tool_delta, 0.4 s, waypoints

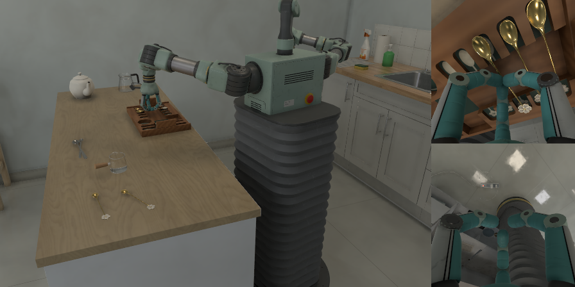R 399 513 2029, 1 100 0, 52 -1 -86, 17, tips 0 -16 133, 14 8 133, -15 8 132. L -339 598 1757, -4 100 -2, -39 0 92, 0, tips 0 8 132, 7 -5 133, -6 -5 132. Base. Camera 1598, -1 41 91, 100 1 0

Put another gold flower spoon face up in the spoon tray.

R500500500500500500501t500500500i500500500m501500500 L497501507501504502501t500497498i497502497m503504497 B500500500
